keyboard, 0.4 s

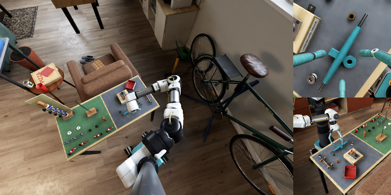R -150 1109 370, -14 96 22, 50 26 -82, 82, tips 0 -47 199, 41 24 199, -41 24 199. Camera 1166, 0 91 42, 100 0 0

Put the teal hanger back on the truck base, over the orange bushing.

> a1 f10 w2
